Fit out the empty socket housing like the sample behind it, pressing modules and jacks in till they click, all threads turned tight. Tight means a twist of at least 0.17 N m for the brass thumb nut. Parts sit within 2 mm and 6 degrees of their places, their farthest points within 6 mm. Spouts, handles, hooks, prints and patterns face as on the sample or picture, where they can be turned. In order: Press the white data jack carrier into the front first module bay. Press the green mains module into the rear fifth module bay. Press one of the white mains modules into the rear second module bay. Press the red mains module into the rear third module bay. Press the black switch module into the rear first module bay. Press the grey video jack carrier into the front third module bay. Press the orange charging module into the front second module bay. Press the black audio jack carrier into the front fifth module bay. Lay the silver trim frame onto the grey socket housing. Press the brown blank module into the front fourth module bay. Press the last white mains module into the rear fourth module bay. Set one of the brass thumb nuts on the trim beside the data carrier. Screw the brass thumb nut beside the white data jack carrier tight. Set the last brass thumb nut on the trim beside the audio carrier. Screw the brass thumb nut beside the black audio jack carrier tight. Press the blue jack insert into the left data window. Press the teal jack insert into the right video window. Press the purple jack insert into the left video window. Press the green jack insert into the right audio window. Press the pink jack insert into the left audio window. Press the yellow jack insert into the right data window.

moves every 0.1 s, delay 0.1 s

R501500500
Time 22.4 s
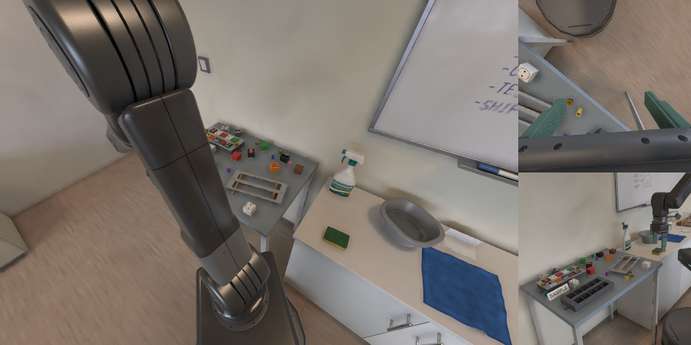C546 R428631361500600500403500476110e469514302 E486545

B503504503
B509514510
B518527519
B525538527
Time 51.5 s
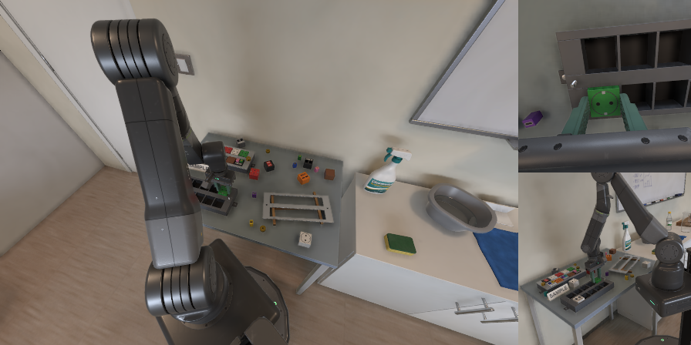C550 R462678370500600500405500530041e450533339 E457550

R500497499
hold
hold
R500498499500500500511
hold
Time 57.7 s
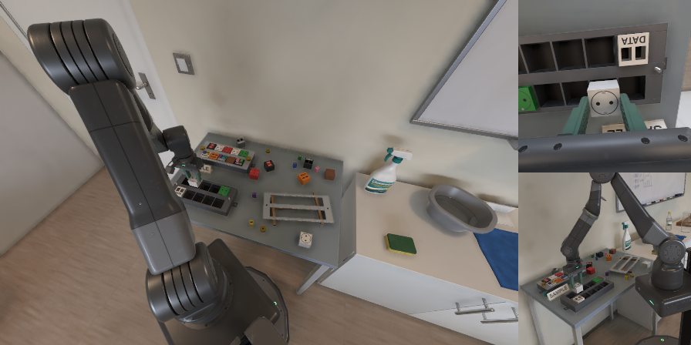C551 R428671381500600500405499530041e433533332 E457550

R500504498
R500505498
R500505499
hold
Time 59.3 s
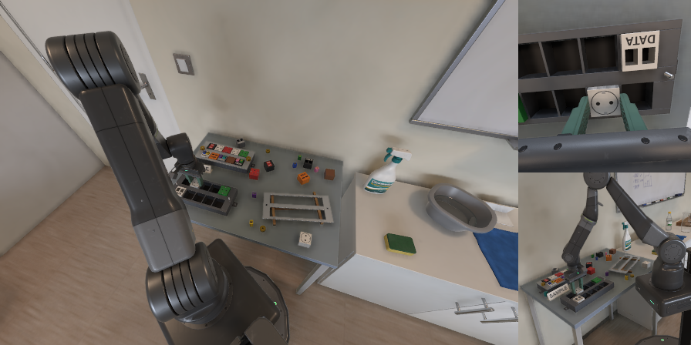C550 R428679381500600500405499530041e430538339 E457550

hold
R500505499
R500498499
R500497499
hold
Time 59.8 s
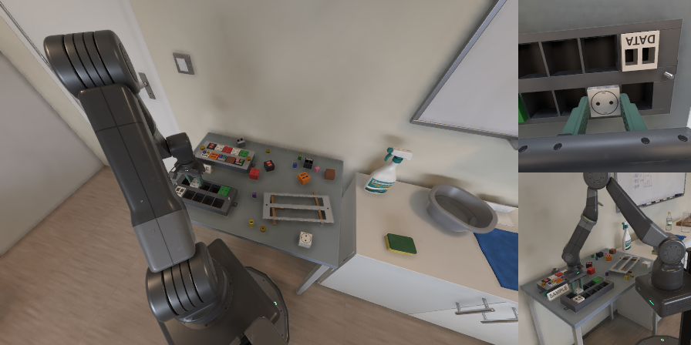C551 R429678380500600500405500530041e431537337 E457550

hold
R500498499500500500511
hold
hold
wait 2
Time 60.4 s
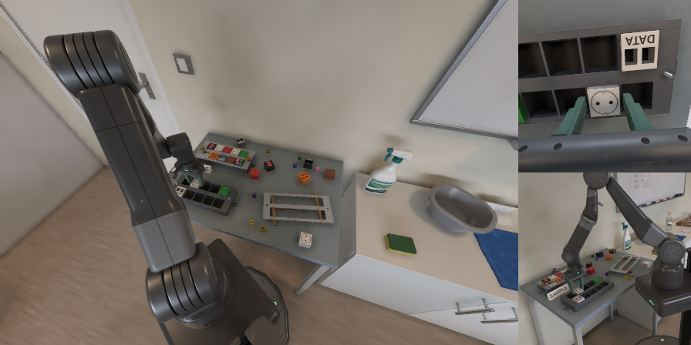C551 R428678381500600500405499530052e431537337 E457550

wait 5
R501500498
hold
hold
hold
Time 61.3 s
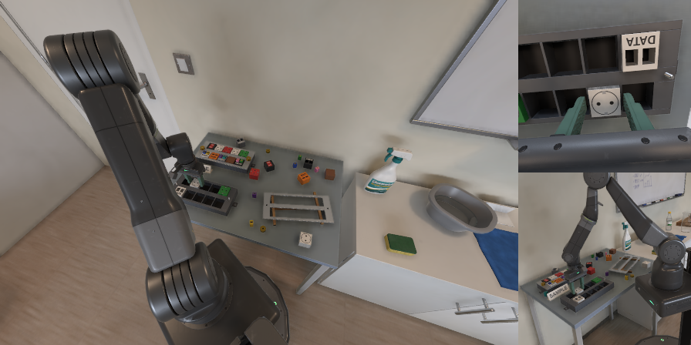C551 R429678380500600500405500530052e431537337 E457550

R500494499
R501489499
R506488500
R512491502500499500500
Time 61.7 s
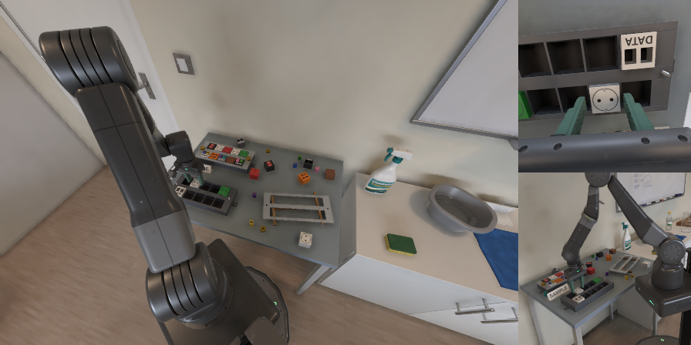C551 R429675380500600500405500530052e431536336 E457550

R523495506
R534498509500499500496
R543499511500499500500
R548499512500499499500
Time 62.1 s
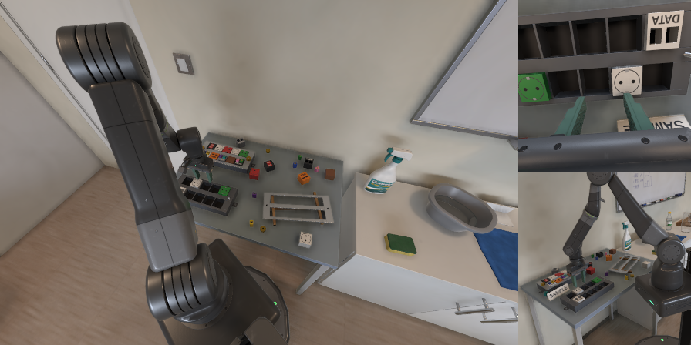C551 R441674384499600500404499529052e438535337 E457550

R551499512500499499500
R551499512500498500500
R550500512
R550500513501499499500
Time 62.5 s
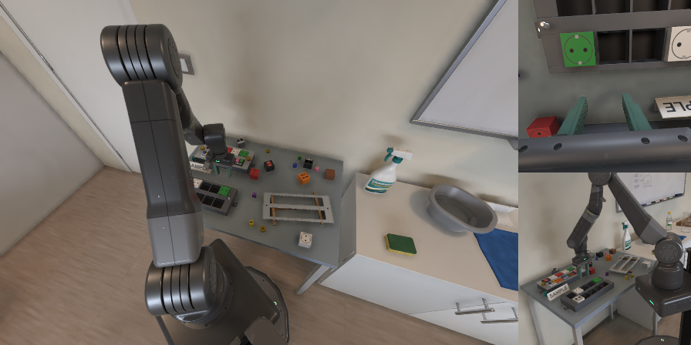C551 R462674389499600500404499527048e451536341 E457550

R550499512501499499500
R549499512500498499500
R545501511
R538503509500499500500
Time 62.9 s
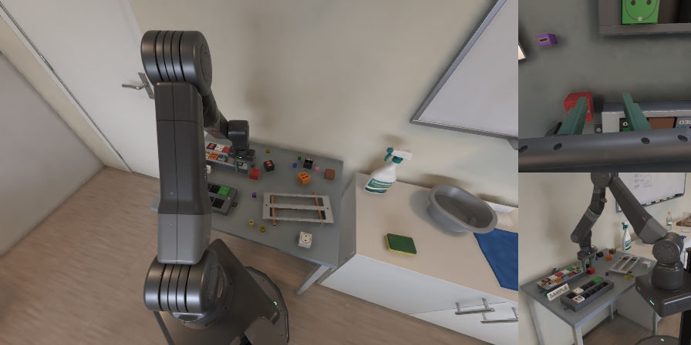C551 R484674395500600500403500525048e463539345 E457550

R526504506
R516506503
R507504501
hold
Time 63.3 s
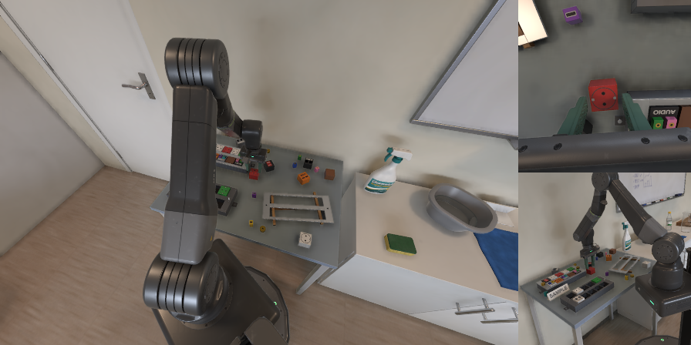C551 R494676398499600500403499524048e471542348 E457550

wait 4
R499499499
hold
hold
hold
R500503500
R500508500
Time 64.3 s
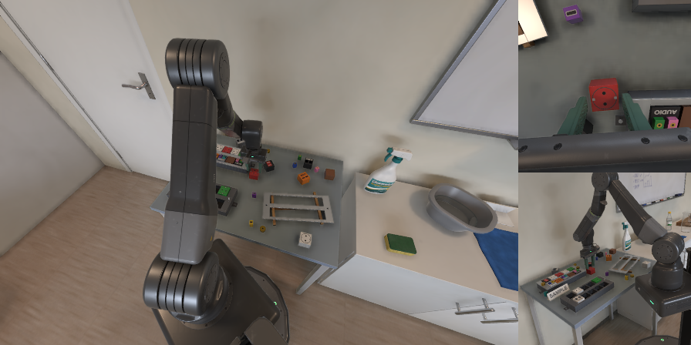C551 R494676398500600500403500524048e471543349 E457550

R500509500
R500507499
R500504499
hold
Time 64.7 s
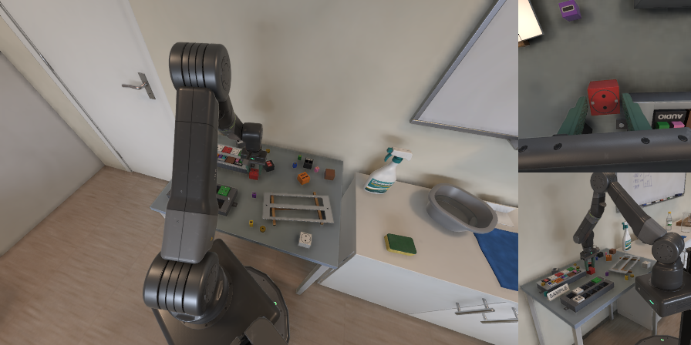C551 R494680398500600500403500524048e471545351 E457550

hold
hold
R499499499500500500482
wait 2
R500499499
hold
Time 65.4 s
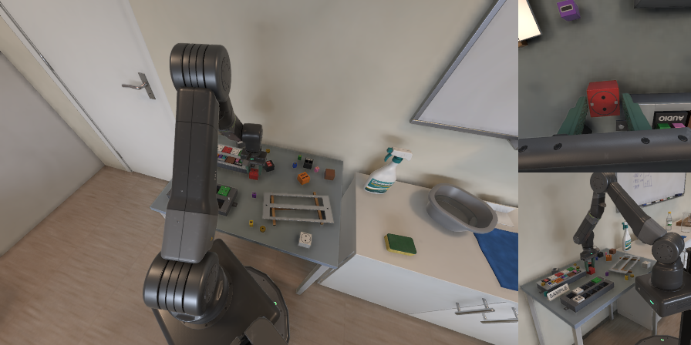C551 R494680398500600500403500524041e471545351 E457550

hold
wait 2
R500493499
R500486499
R499476499501499500500
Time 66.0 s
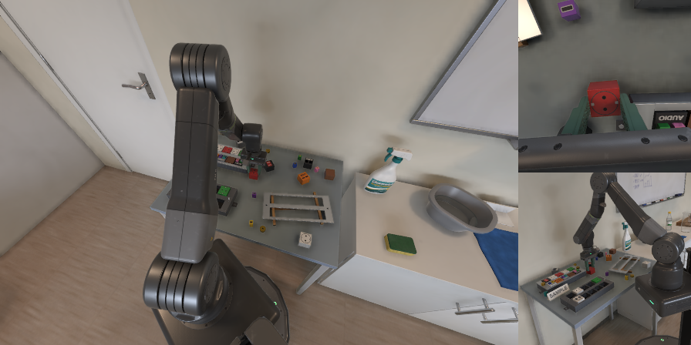C551 R494679398500600500403500524041e471543349 E457550

R498469498500497500500
R493471496500491500500
R488480494500486500500
R481490492500483500500
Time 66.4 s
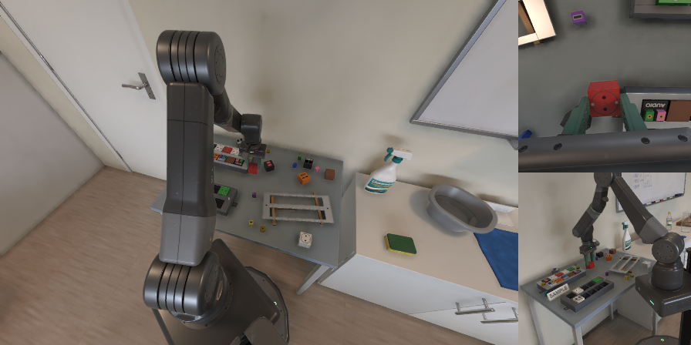C551 R493668398500600500402500518041e470538344 E457550

R477496491500482500500
R474499489500481500500
R474499489500481500500
R473499488500481500500
